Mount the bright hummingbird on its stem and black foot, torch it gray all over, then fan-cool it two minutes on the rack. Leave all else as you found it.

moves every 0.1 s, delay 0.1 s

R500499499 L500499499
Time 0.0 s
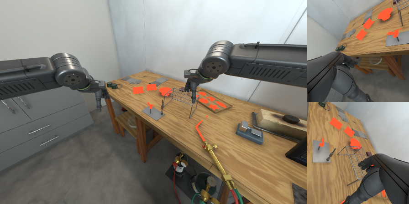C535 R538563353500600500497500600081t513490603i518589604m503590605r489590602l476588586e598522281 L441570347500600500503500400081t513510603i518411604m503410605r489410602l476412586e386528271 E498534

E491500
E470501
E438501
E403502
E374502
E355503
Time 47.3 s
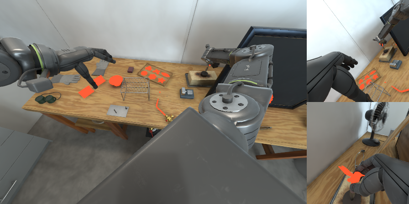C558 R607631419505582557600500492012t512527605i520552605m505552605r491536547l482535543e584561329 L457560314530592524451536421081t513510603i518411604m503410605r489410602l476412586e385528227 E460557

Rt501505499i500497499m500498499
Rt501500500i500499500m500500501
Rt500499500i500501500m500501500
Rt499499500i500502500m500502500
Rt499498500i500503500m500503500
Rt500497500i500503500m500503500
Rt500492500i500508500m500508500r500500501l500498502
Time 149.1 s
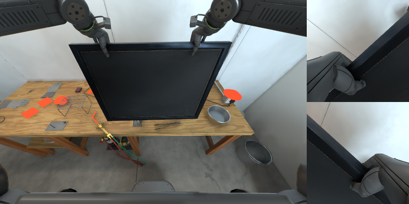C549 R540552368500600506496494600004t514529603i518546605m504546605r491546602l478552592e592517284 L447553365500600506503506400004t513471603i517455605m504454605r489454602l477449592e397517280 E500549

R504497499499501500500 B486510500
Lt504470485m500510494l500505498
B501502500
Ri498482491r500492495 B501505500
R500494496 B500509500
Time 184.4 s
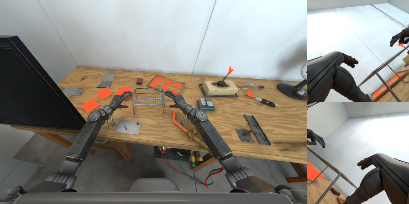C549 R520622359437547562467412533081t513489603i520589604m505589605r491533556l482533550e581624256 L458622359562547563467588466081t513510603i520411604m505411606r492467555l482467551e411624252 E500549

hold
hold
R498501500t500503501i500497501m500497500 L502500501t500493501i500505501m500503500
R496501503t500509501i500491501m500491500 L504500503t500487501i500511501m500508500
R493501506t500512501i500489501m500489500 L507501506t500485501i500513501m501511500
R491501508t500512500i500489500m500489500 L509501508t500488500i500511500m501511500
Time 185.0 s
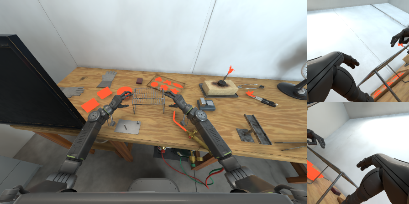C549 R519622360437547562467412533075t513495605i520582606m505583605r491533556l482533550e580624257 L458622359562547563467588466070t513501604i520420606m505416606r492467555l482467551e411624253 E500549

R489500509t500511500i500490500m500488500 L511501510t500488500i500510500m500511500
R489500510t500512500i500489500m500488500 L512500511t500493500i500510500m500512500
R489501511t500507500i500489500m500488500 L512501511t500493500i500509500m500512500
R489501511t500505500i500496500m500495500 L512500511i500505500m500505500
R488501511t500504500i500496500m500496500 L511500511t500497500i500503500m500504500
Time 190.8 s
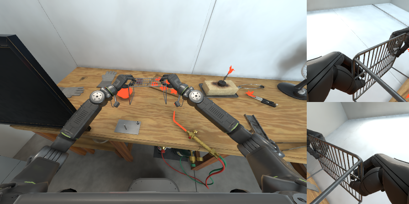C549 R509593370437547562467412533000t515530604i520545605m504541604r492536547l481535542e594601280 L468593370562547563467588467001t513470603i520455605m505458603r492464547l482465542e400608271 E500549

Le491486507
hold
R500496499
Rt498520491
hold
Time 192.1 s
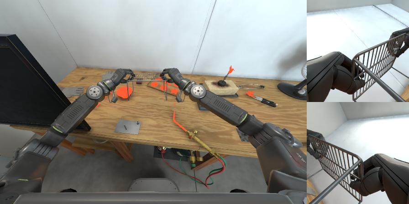C549 R509586370437547562467412533000t514531603i520545605m505542604r492536547l481535542e598592284 L468586369562547563467588467001t512469603i518454605m505457604r492464547l482465542e395602273 E500549

hold
B494495498
B484487495
B472478492
B463470489
B455464487
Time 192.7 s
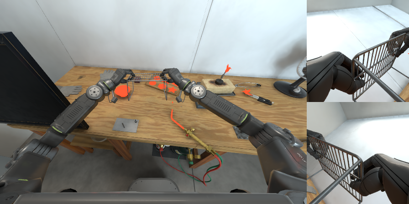C549 R510586369437547562466412533000t514531603i520545605m505542604r492536547l481535542e600591282 L469587368562547563467588467001t512469603i518454605m505457604r492464547l482465542e396601271 E500549

B451461486
Rt496520491m500496499 B451461486
B454463487
B459468488
B467474490
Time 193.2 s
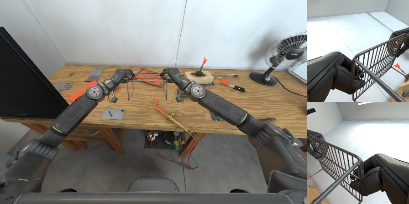C549 R509586370437547562467412533001t514531603i520545605m506543605r492536547l481535542e598592285 L468586370562547563467589467001t512469603i518454605m505457604r492464547l482465542e394602274 E500549

B478482493
B489491497
B498495498
Lt498481491m500502499 B502491497
B503481495
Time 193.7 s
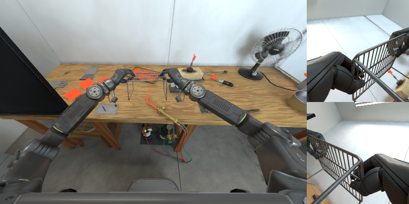C549 R509586370437547562467412533001t514531603i520545605m506543605r492536547l481535542e597592285 L468586370562547563467589467001t512469603i518454605m505457604r492464547l482465542e395602274 E500549

B503471493
B503461490
L505497497 B504454488
L502498499500500501500 B505447486
B505442485
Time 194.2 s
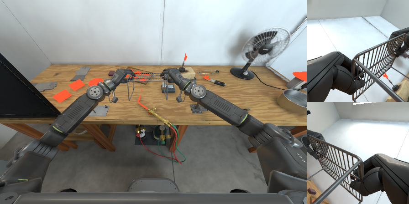C549 R509586370437547562467412533001t514531603i520545605m506543605r492536547l481535542e599592284 L469586369562546563467589467001t512469603i518454605m505457604r492464547l482465542e395602274 E500549

B505437483
B506433482
B507429481
B507428481
B506428481
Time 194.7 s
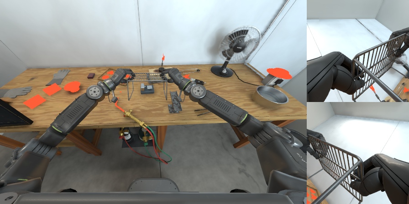C549 R509586370437547562467412533001t514531603i520545605m506543605r492536547l481535542e599592284 L468586369562547563467588467001t512469603i518454605m505457604r492464547l482465542e395601274 E500549

L500499498 B506429481
B506431482
B506435483
B505439484
B505444485
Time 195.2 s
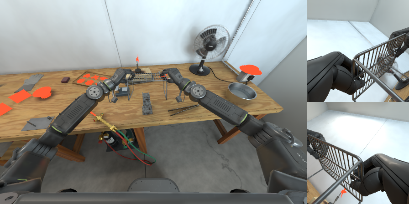C549 R509586370437547562467412533001t514531603i520545605m506543605r492536547l481535542e598592284 L468586369562547563467588467001t512469603i518454605m505457604r492464547l482465542e394601273 E500549

B505451487
B504459489
B503467491
B502475493
B502484496
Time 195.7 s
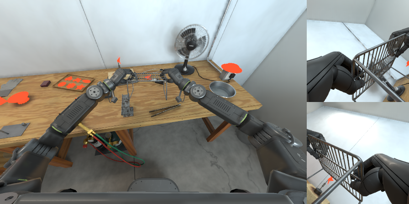C549 R509586370437547562467412533001t514531603i520545605m506543605r492536547l481535542e597592284 L468586369562547563467588467001t512469603i518454605m505457604r492464547l482465542e393601273 E500549

B501492498
B504493497
B511486493
Lt497481492m500501500 B520475488
B527464482
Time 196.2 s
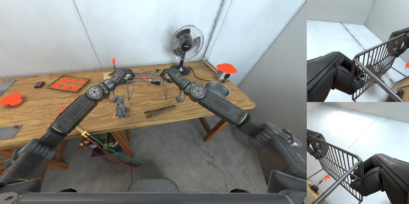C549 R509586370437547562466412533001t514531603i520545605m506543605r492536547l481535542e600592285 L469586370562546563467589467001t512469603i518454605m505457604r492464547l482465542e396602275 E500549

B532456478
R504500499 B536450476
B538448475
B539447474
B537449475
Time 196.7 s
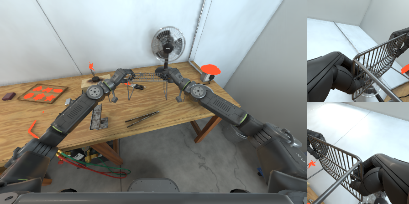C549 R509586370437547562467412533001t514531603i520545605m506543605r492536547l481535542e601592285 L468586369562547563467588467001t511469603i518454605m505456605r492464547l482465542e398601276 E500549

B534454477
B529461481
B522470485
B514480490
B507491495
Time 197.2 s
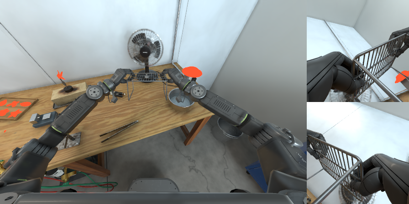C549 R509586369437547562467412533001t514531603i520545605m506543605r492536547l481535542e597592283 L468586369562547563467588467001t511469603i518454605m505456605r492464547l482465542e393601272 E500549

hold
hold
hold
hold
hold
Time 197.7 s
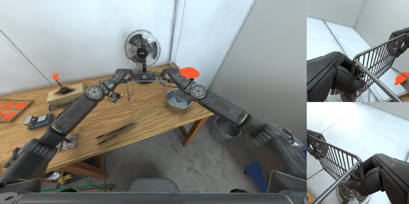C549 R509586370437547562467412533001t514531603i520545605m506543605r492536547l481535542e599592284 L468586369562547563467588467001t511469603i518454605m505456605r492464547l482465542e395601274 E500549

hold
hold
hold
R495504497502501500500 L496504499502501500500
R490511496504502500500 L490510500504502500500
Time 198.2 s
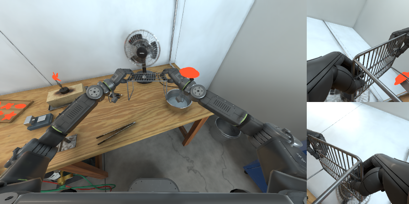C549 R509586370437547562467412533001t514531603i520545605m506543605r492536547l481535542e598592284 L468586369562547563467588467001t511469603i518454605m505456605r492464547l482465542e395602273 E500549

R481520494507503499500 L482520500507504500500t499481492m500502499
R473527493509504499500 L474528500510505500500
R467531491511504499500 L470533500511505500500
R466534491512505499500e407588456 L468536500512505499500
R469538492512506499500e386585444 L469537500513506499500
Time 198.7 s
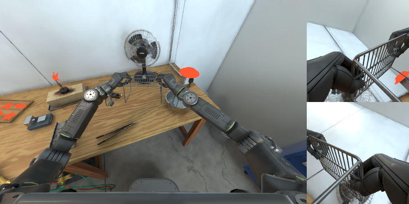C549 R500594368440540569468409524001t513530603i520545605m506543605r492536547l481535542e583612278 L460594370565541564465591477001t511469603i518454605m505456605r492464547l482465542e407616268 E500549

R473543493511507499500e381566442 L472538500513506499500
R481546494510506500500e397540451 L479540500511505500500
R487547495508504500500e424520465 L486542500509503500500
R494545497507502500500e452508479 L494542499508501500500
R498542498506501500500e474502490 L498541499506500500500
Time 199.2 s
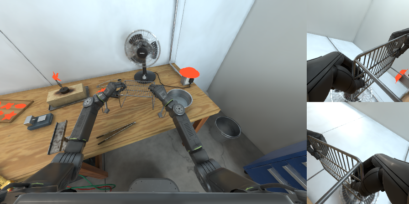C549 R492608366444531577468406515001t512530603i520545605m506543606r492536547l481535542e551629262 L452608371570531565466594492001t511469603i518454605m505456605r492464547l482465542e415619269 E500549

R500534498505501499500e488500497 L500534499
R501527498e496500499 L501526499502500501500
R501518497e501500500 L501517497
R501512497e504500500 L500511496
R501507496e506500500 L500507495
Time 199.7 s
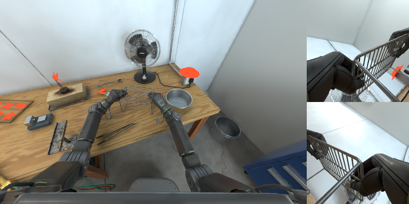C549 R491621366445526580468406509001t512530603i520545605m506543605r492536547l481535542e543630259 L451621370570527566466594497001t511469603i518454605m505456605r492464547l482465542e420620271 E500549

R501504496e506501500 L500504495
R501502496e505501500
Re504500501
Rt499520491i498491496m499494496
hold
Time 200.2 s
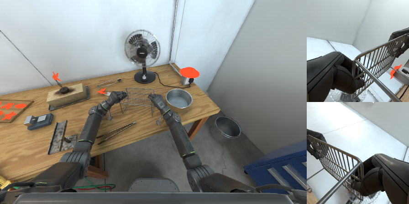C549 R491623365446526580468406509001t512531603i520546605m506544606r492536547l481535542e545630259 L451623369570527566466594497001t511469603i518454605m505456605r492464547l482465542e420621270 E500549

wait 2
R501500499500500500500t499510496i499495498m499496498 Lt499490496i500506497m500501499
Rt500499500i500499500m500499500 Lt501500500i500501500m500501500
Ri500501500m500501500 Lt500501500i500499500m500499500
Rt500498500i500501500m500502500 Lt499501500i499499500m500498500
Rt500498500i500502500m500502500 Lt499501500i499498500m500497500
Rt500497500i500502500m500503500 Lt499502500i500497500m500497500
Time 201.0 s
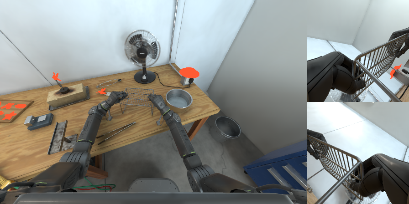C549 R491623365445526580468406509005t513529603i520548605m506546606r492536547l481535542e545630259 L451623370570528566465594497005t512471604i518452605m505455605r492464547l482465542e420621270 E500549

Rt500492501i500509500m500511500r500499503l500499503 Lt500509500i501490500m500489500r500500502l500501501
Rt500487501i500516499m500516500 Lt501513500i501487500m500485500r500501503l500501504
Rt500490501i499512500r500498506l501498505 Lt501510500i501489500r500502506
Ri499505500m500506500r500500503l500500503 Li501494500r500501505l501501505
Rr500500503l500500503 Lr500500503
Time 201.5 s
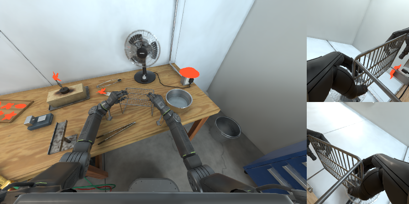C549 R491623365445527580468406510033t513517605i520563605m506562606r492534552l482533547e545630259 L451623369570528566465594497032t512483604i519439605m505439605r492466551l482466546e420621270 E500549

Ri500499500 Lr500500502l501500503
Rr500499503l501499502 Lr500500502
Ll500500501
Lr500500501
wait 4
R501499500
hold
hold
hold
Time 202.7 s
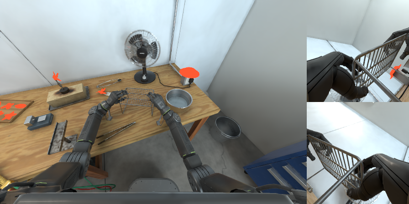C549 R491623365445526580468406510034t512516605i520562605m506563606r492534555l482533550e545630259 L451623369570528566465594497034t512484604i520437605m505438605r492466555l482467550e420621270 E500549

R504500496 L497499499
R506500491 L493499500
R510500486 L486499501
R513499481 L481498501
R515499479 L480495501499499500500
R515498478 L481490501496499501500
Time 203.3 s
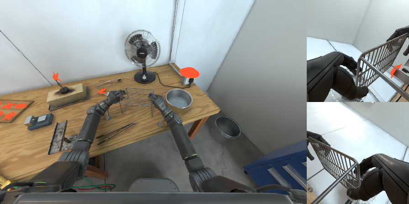C549 R494623362446527580468406510034t512516605i520562605m506563606r492534555l482533550e547631256 L447623370570528566465594497034t512484604i520437605m505438605r492466555l482467550e419620271 E500549

R514497481499498499500 L486481501490499504500
R512494484497495498500e532500495 L491473501485499506500e470490491
R508490489493491496500 L496465500482499508500
R505486494490487494500 L498462500480498508500
R503484498488484492500 L499461500479498508500
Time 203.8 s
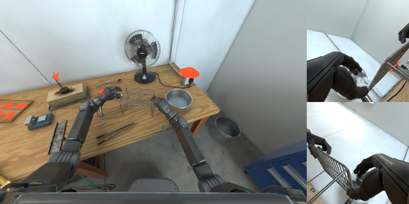C549 R498622356443530577466407511034t512516605i520562605m506563606r492534555l482533550e557632251 L442617371567540563461591485034t512484604i520437605m505438605r492466555l482467550e410617269 E500549

R503482500487483491500 L499463501479497508500
R503482500486483490500 L497469506481494507500
R503482501486483490500 L495477510483490506500
R503483501486483490500 L492485516486486505500
R503483502486482490500 L490492521488483505500
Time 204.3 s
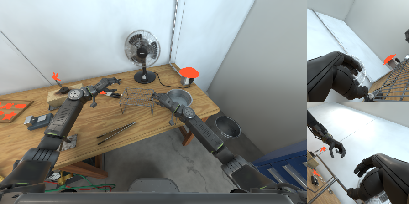C549 R498616355433548557452414517034t512516605i520562605m506563606r492534555l482533550e581620267 L440605372559562552454579460034t512484604i520437605m505438605r492466555l482467550e395606269 E500549

R503483502486482490500e525451542 L489496524489482505500e482468512
R503482502486483490500 L488498525489481505500e483465515
R505481502486484490500 L488498525489480506500e485463517
R510480501487487489500 L487498525489480506500e491466518
R522478500488494487500 L487497525490480506500e498473520
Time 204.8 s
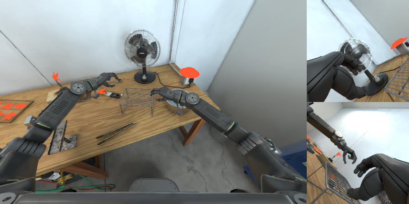C549 R499610355431567528436426519034t512516605i520562605m506563606r492534555l482533550e593599284 L435603382540575553462566435034t512484604i520437605m505438605r492466555l482467550e388591274 E500549

R535476499489501484500 L488496525490481505500e506483521
R545474498490507482500 L488497526490480505500e513492523
R550473497491510481500 L488497526490480505500
R552473497491512481500 L488497527489479506500
R553474498491512481500 L488497527489479506500
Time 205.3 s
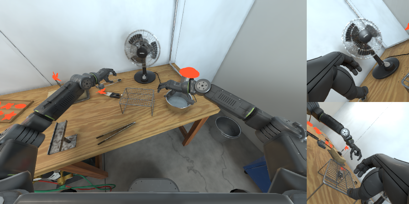C549 R511603354445582519424442529034t512516605i520562605m506563606r492534555l482533550e602582286 L430603391524583550474555421034t512484604i520437605m505438605r492466555l482467550e390587281 E500549

R552474498491512481500 L488498527489479506500
R551474498492512481500 L488499526489480505500
R544477498493510483500 L490499523491483505500
R536482498494508487500 L492499518493486504500
R523488498496505491500 L495499511495491503500
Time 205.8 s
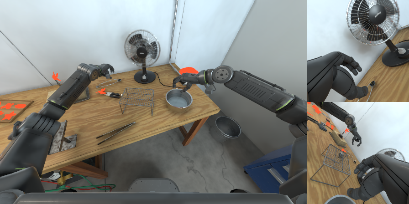C549 R531593354470594516418466547034t512516605i520562605m506563606r492534555l482533550e611566281 L425603401506591541493542409034t512484604i520437605m505438605r492466555l482467550e399585291 E500549

hold
hold
hold
R500499499
hold
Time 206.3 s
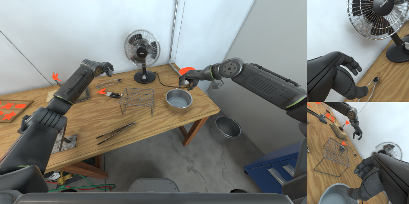C549 R538591354478597514418474551034t512516605i520562605m506563606r492534555l482533550e613563279 L423603404500593538499538407034t512484604i520437605m505438605r492466555l482467550e403584295 E500549

hold
hold
R499500499
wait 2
L499499498
L497499496500499500500 B501500498
L494499494 B502500496
L491500492 B503499494
L487500490500498500500 B503499493
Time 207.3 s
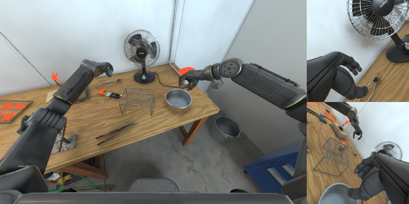C549 R537591354478597514418474551034t512516605i520562605m506563606r492534555l482533550e613563280 L422603404500593538500538407034t512484604i520437605m505438605r492466555l482467550e402584294 E500549

L484500488 B504498491
L481499485500497500500 B505498489
L477499482500497500500 B506498488
L475500480500496500500 B507498486
R499499499 L471500477500496500500 B508497484
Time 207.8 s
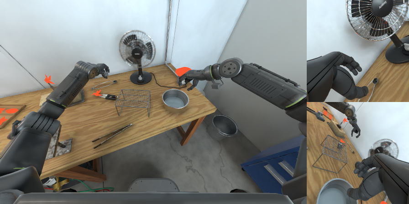C549 R537591354478597514418474551034t512516605i520562605m506563606r492534555l482533550e613563280 L417603399499593538502538407034t512484604i520437605m505438605r492466555l482467550e397584290 E500549

L468499475500495500500 B508497482
L467499472500495500500 B508497481
L465499470500495500500 B509497480
L462499467500494500500 B510496479
L461500466500494500500 B511496478
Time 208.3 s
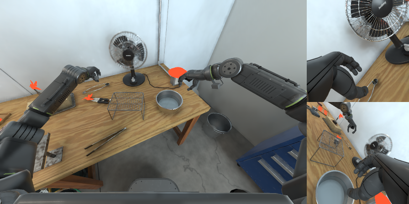C549 R537591354478597514418474551034t512516605i520562605m506563606r492534555l482533550e613563280 L405603390497593538508538408034t512484604i520437605m505438605r492466555l482467550e388585280 E500549

L460500464500494500500 B511496477
L460500461499494500500 B511496477
L459499459499493500500e473479459 B511496476
L459499457499493500500 B512496475
L459499456500493500500 B512496474
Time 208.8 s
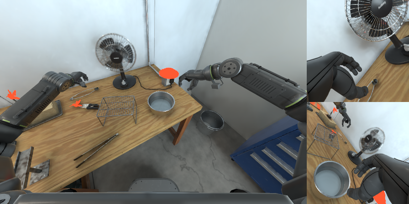C549 R537591354478597514418474551034t512516605i520562605m506563606r492534555l482533550e613563280 L390603376494593537515538409034t512484604i520437605m505438605r492466555l482467550e378581266 E500549

L459500455500493500500 B512496475
L460499454500493500500 B512496475
L461499453500493500500 B512496475
L463498453500493500500 B512496474
L465498453499494500500 B512496475
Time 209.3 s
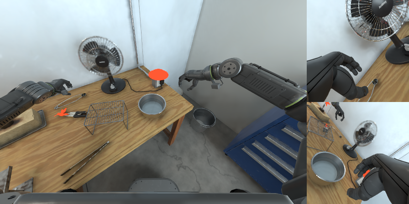C549 R537591354478597514418474551034t512516605i520562605m506563606r492534555l482533550e614564279 L372604358490592537525538411034t512484604i520437605m505438605r492466555l482467550e369562247 E500549

L466498453499494500500 B512496475
L468499454499494500500 B511496476
L469499454500494500500 B511496477
L471499454500494500500 B510496478
L472499455500494500500 B510496479
